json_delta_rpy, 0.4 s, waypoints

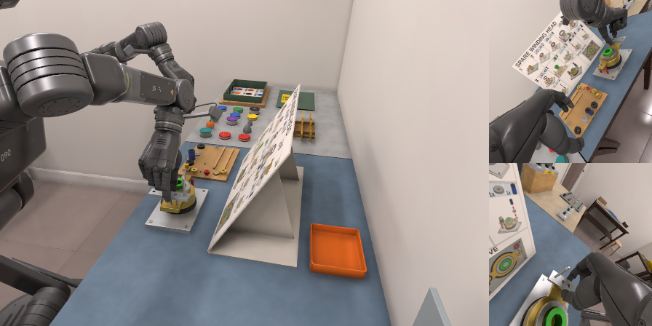R 470 -79 92, 0 -3 -100, -17 -98 3, 8, tips 16 30 124, 15 61 126, 7 45 62, -10 43 56, -22 42 51. L 434 275 161, 0 0 -100, -81 58 0, 61, tips 15 -9 124, 24 -85 126, 6 -85 125, -10 -40 66, -21 -40 59. Base. Camera 619 -703 533, 2 87 -50, 100 -1 3

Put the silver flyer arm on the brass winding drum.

{"right": {"position": {"x": 1.3, "y": 1.8, "z": -4.8}, "rotation": {"roll": 0.4, "pitch": 0.0, "yaw": 2.2}, "grip": 0.00, "thumb": {"thumb_x": 1.0, "thumb_y": 16.1, "thumb_z": -4.9}, "index": {"index_x": 2.9, "index_y": -16.2, "index_z": -5.2}, "middle": {"middle_x": 0.0, "middle_y": 0.1, "middle_z": 0.0}, "ring": {"ring_x": -0.2, "ring_y": 0.2, "ring_z": -0.1}, "little": {"little_x": 0.6, "little_y": -0.6, "little_z": 0.1}}, "left": {"position": {"x": -0.1, "y": -0.2, "z": 0.5}, "rotation": {"roll": -0.3, "pitch": 0.2, "yaw": -0.8}, "thumb": {"thumb_x": -0.1, "thumb_y": -0.3, "thumb_z": 0.0}, "index": {"index_x": 0.0, "index_y": -0.3, "index_z": -0.1}, "middle": {"middle_x": 0.0, "middle_y": -0.1, "middle_z": 0.0}, "ring": {"ring_x": 0.0, "ring_y": -0.2, "ring_z": -0.6}, "little": {"little_x": -0.7, "little_y": 0.0, "little_z": -0.6}}, "base": {"forward": -0.8, "left": -0.2, "turn_left": 0.0}}
